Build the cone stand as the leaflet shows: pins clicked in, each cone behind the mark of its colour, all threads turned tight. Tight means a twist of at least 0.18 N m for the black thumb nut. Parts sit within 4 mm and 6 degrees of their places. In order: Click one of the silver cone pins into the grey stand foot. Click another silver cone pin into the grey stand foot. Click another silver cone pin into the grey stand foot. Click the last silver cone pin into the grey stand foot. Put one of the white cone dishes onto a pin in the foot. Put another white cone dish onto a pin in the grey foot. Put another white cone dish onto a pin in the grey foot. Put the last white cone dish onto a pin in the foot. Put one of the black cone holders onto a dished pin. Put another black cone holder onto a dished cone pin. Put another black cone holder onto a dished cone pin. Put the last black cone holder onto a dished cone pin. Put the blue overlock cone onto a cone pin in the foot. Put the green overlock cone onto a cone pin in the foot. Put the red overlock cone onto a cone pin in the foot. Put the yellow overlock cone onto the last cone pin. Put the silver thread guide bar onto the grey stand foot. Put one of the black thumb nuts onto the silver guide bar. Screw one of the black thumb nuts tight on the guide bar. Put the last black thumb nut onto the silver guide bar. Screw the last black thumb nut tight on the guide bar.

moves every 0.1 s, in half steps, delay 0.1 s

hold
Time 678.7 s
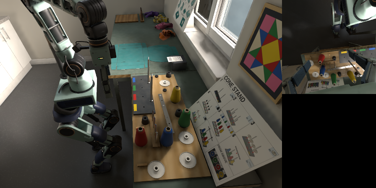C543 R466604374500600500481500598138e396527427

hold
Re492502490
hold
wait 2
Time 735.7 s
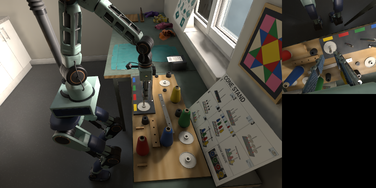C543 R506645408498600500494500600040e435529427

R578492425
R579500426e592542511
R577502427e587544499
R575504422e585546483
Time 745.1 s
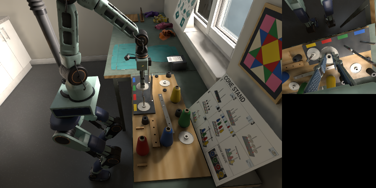C543 R501651435499600499494500600023e431528429

R500550500
R500556500
R499556497500500500500
R501546498
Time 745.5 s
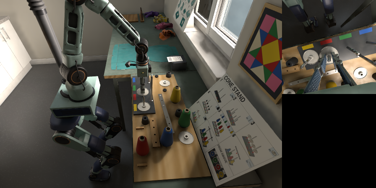C543 R501662434499600499494500600023e438530434

R500534500
R500526500
R500516500
R500510500
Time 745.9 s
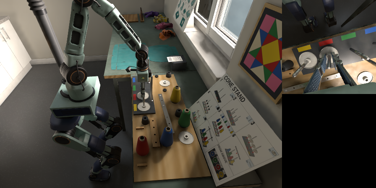C543 R501670434499600500494500600023e444533437

hold
hold
hold
R500500500500500500514
hold
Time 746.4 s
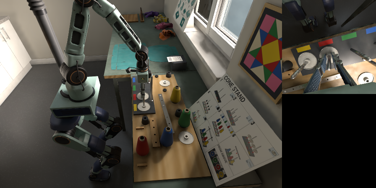C543 R501670434499600500494500600023e445534438

hold
hold
hold
hold
R500474500
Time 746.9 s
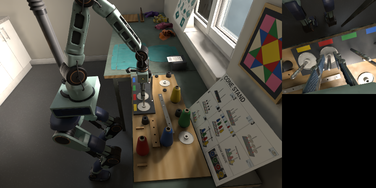C543 R501670434499600500494500600037e445534438

R500446500
R500422500
R500406496500500500503
R504402474
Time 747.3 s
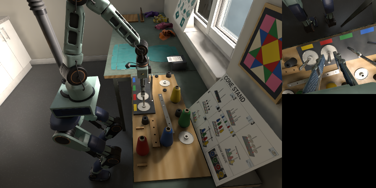C543 R501660434499600500494500600037e437530433

R508416449
R512444421
R513476401
R515492390
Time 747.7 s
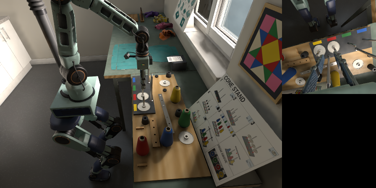C543 R502642424499600500494500600040e427527423

R515500390
R517500391
R520502393
R533502399e564520510
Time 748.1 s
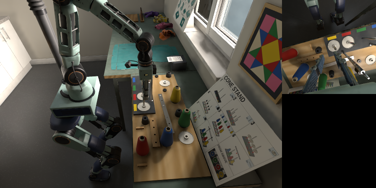C543 R505641400499600500494499600040e433528422

R551500404
R572500419
R585502432
R594502445
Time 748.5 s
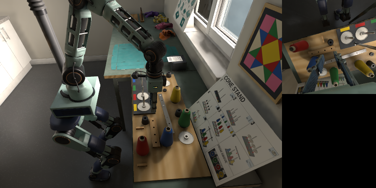C543 R515641379499600501494499600040e450534422

R599500452
R601502453
R597506456
R591520457
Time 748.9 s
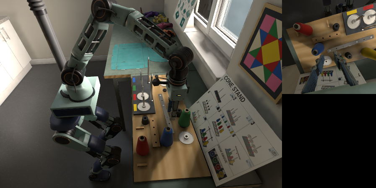C543 R537641367498600500494500600040e470546417

R585538460
R554556476
R522566490e528536496
R507558497
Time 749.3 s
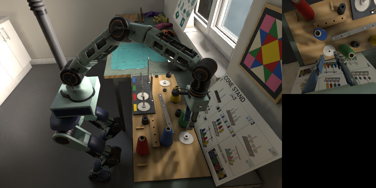C543 R553649359497600500494500600040e484562409

R502544501
R499528502
R500516500
R500506500
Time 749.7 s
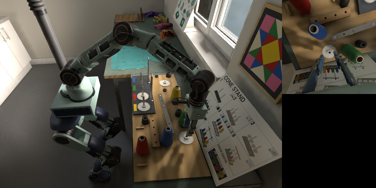C543 R554659358499600500494500600040e487565409

hold
hold
hold
hold
R503518502
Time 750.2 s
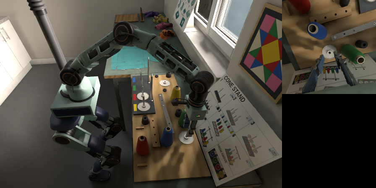C543 R554660358499600500494500600040e487565409

R507534504
R505546503
R502544501
R499538502
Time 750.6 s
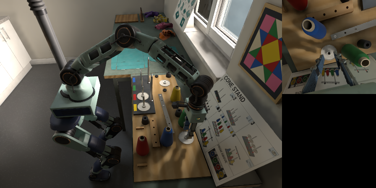C543 R555666359499600500494500600040e489568409

R500526500
R500518500
R500510500
R500504500
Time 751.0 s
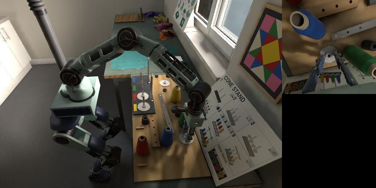C543 R555673359499600500494500600040e490571408

hold
R500500500501500498476
hold
hold
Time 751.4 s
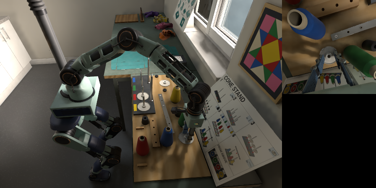C543 R555673359499600500494500600037e490571408

hold
hold
hold
hold
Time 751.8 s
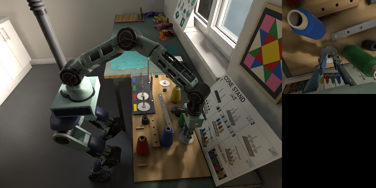C543 R555673359500600500494500600023e490570408

R500500500499500502490
hold
hold
hold
hold
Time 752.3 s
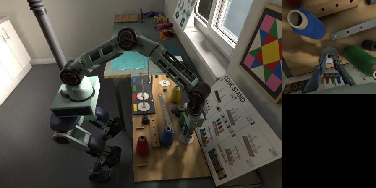C543 R555673359499600500494500600023e490571408

R500476500
R500448500
R500418500
R500402500e479468508
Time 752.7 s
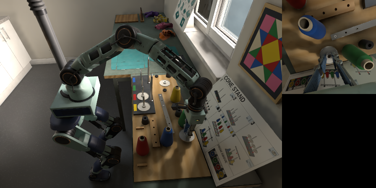C543 R555666359499600500494500600023e489568409

R493394508
R482398517
R461420537500500500500
R440448557
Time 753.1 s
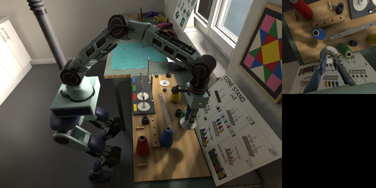C543 R552643362500600499494501600023e483559411

R426472572
R421490574
R420500575
R420500575
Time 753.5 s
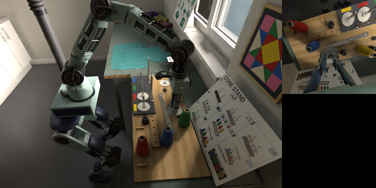C543 R536638377500600499494501600023e467544421

R421500574e421458527
R421500574
R421500576
R419500577
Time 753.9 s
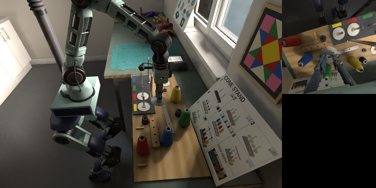C543 R519638394500600499494501600023e448533427

R419498577
R423500577
R429502583
R438504587
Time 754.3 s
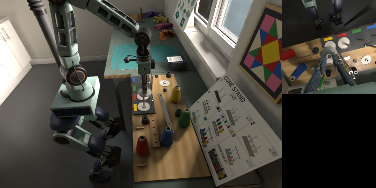C543 R502639411500600499494501600023e427527421

R458506596
R481512605
R503516607
R515516603
